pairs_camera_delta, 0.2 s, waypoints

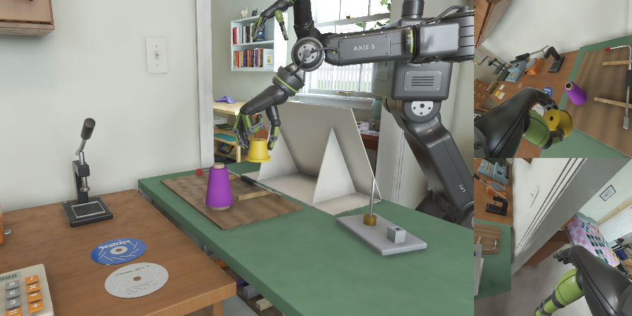R 126 -454 1359, 1 97 25, -99 -2 11, 96, tips 15 -12 123, 21 106 124, 4 106 125, -13 107 122, -28 104 102. L 48 -32 826, 1 97 25, 99 3 -16, 36, tips 16 -20 124, 24 -71 126, 7 -72 125, -10 -43 56, -22 -41 51. Base. Camera 361, -1 -97 -24

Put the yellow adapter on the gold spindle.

R: position x=+0 y=+0 z=+0 rotation rx=-0.1 ry=+0.0 rz=+0.0 | L: position x=+0 y=+0 z=+0 rotation rx=-0.1 ry=+0.0 rz=-0.1 grip=-14 thumb thumb_x=+1 thumb_y=-15 thumb_z=-3 index index_x=-1 index_y=+7 index_z=-1 middle middle_x=+0 middle_y=+7 middle_z=-2 ring ring_x=+0 ring_y=+1 ring_z=+0 little little_x=+1 little_y=+1 little_z=+1 | base forward=+0 left=+0 turn_left=+1.7
